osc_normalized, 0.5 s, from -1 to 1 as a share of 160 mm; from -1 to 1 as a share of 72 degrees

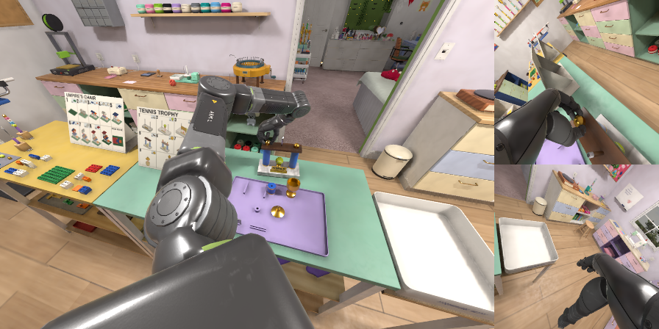R 457 -209 380, 0 0 -100, 100 0 0, 96, tips 15 -12 123, 21 106 124, 4 106 125, -13 107 122, -28 104 102. L 378 626 166, 0 -1 -100, 65 -76 1, 16, tips 16 -31 124, 24 -62 125, 5 -62 125, -10 -40 62, -21 -40 55. Base. Head 66 42. Camera 33 78 616, 29 67 -68, 91 -41 -1

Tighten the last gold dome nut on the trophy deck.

[-0.003, 0.001, 0.001, 0.000, 0.000, 0.000, -1.00, 0.000, 0.000, 0.000, 0.000, 0.000, 0.000, 0.000, 0.000, 0.000, 0.000, 0.000, 0.000, 0.000, 0.000, 0.000, -0.009, -0.005, 0.000, 0.001, 0.002, -0.778, 0.98, -0.009, 0.028, 0.019, 0.003, -0.008, 0.004, 0.001, -0.009, 0.012, 0.001, -0.005, -0.025, -0.006, -0.005, -0.020, 0.000, 0.000, 0.000, 0.000, 0.000]
